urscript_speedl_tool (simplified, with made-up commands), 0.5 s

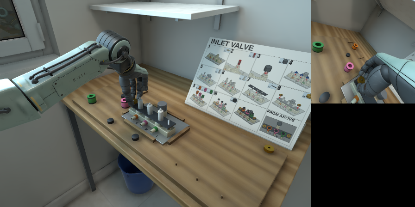R -91 356 628, 1 100 2, 30 -2 95, 24, tips 19 35 149, 31 78 150, 8 77 149, -13 49 71. Base. Camera 448, -1 52 86, 100 2 0

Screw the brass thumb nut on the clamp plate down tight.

speedl(in_tool([-0.001, 0.000, 0.001, 0.00, 0.02, -0.86]), a=5)
rq_move(246)
set_thumb([0.002, 0.013, -0.001])
set_index([-0.001, -0.011, -0.001])
set_middle([0.000, -0.008, 0.000])
set_ring([0.000, -0.003, 0.012])
set_base([0.000, 0.000, 0.000])
